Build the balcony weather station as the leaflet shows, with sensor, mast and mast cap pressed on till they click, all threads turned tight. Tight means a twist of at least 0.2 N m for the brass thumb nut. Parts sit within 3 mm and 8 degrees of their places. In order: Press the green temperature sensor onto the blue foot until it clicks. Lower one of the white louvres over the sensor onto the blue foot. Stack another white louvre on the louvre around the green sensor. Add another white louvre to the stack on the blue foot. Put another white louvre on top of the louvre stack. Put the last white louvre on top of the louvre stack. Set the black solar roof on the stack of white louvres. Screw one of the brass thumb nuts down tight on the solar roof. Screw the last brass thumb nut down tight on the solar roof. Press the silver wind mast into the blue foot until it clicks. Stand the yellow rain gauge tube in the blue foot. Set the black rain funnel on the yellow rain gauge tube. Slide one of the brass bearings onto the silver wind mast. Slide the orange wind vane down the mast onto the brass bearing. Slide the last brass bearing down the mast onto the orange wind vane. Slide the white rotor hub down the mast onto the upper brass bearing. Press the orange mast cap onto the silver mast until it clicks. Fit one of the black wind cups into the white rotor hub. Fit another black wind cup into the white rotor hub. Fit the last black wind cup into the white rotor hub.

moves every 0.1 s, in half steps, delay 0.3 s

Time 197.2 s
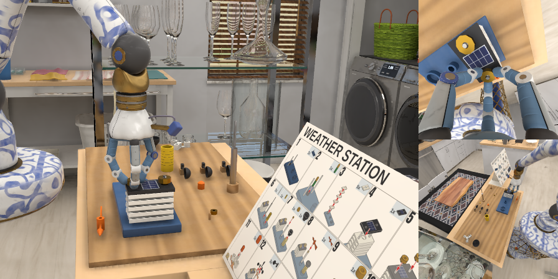C515 R465584474499600502426500433021t500480645i517508646m486509646e408471503

R500498500t500508497i486503495m507487494
R499498498500504500500t500508496i483503494m508484493
Rt500510495i481503492m509482491
R500498500498508501500t500512494i479502491m511481490
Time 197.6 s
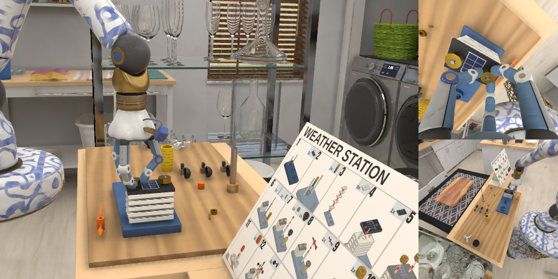C515 R465584474500600502404500472020t500481645i518504645m489512645e409471505

R498498501498544501500i479503491m511480489
R498498501500576500500i479504492
R498498501500558500500i478505491m509478489
R502498499500524500500i483498492m506479491
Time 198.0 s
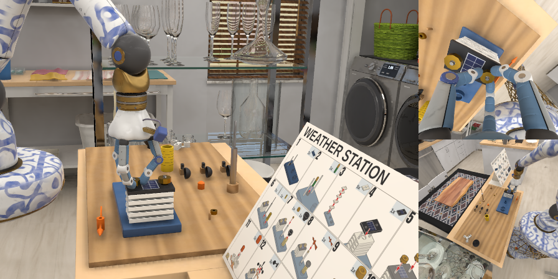C515 R465584473499600501402499478020t500481645i517503645m488512645e409471505

hold
Rt500515493i485499493m506477490
R502498503500500500500t500511495i490498496m508484493
R502498503500496500500t500504499i496500499m503495499
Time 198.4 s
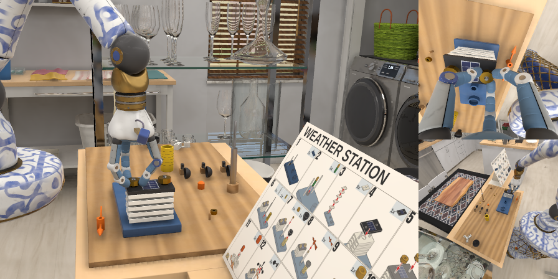C515 R465584473499600502401499512019t500479646i513508644m489512645e410472507

R502498503500490500500t500499500i501500500m499500500
R502500503500472500500t500499500i501501500m499500500
R501500502500450500500t500498499i501501499m498500499
R503500501500422500500t500498500m497500500
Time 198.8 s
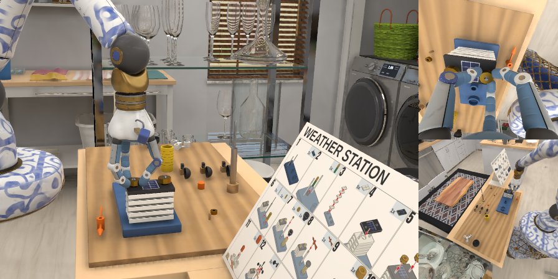C515 R465584473499600502400499510021t500478646i514508645m489514645e410472507

R502500499502402499500t500502501i503501502m495496502
R502500499502394499500i504501502m495496502
R502500499499402498500t500504501m496497501
R500500500499438498500t500505500
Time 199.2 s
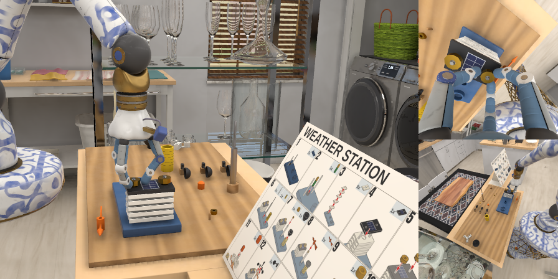C515 R465584474499600501406500465026t500476646i516511645m487514645e409471506

Rt500503499i497498499m505497498
Rt500508496i490494495m512493495
R500500500501500502500i489493495m512493495
Ri493496497m510495496
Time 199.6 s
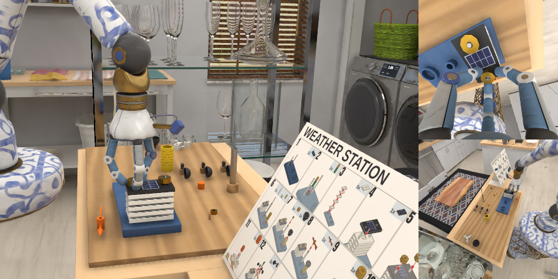C515 R465584473500600501440501420026t500480647i519511647m482510647e408471503

Rt500508496i492495496m511494494
R500498500500506500500t500510495i490494495m513492493
R500498500500536500500
R500498500500568500500
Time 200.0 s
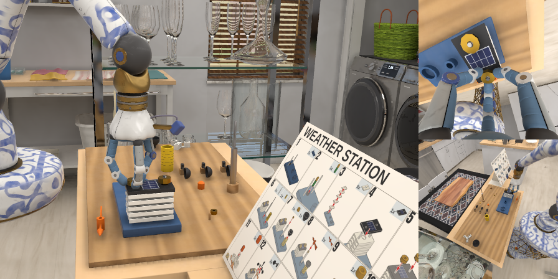C515 R465584473499600502440501420021t500481646i515509645m484509646e408471503

R501498497500582500500t500509496m511491493
R501498497498578501500t500511495i485496494m511489493
R501498497498552501500t500513494i483497492m512486491
R500498500t500509496i487502496m508486494
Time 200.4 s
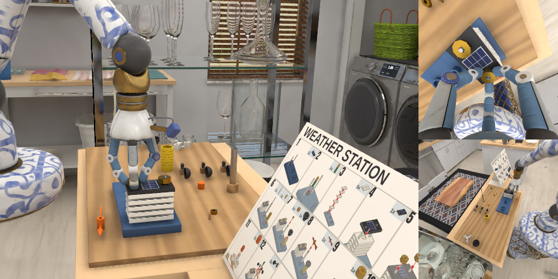C515 R465584474499600502417500444021t500481646i518506645m487511646e409471504

Rt500510495i485503494m509483492
Rt500512495i483502494m510481491
R500498500500508500500t500513494i481502492m512480489e495498493
R500498500500546500500i480502492m511479489
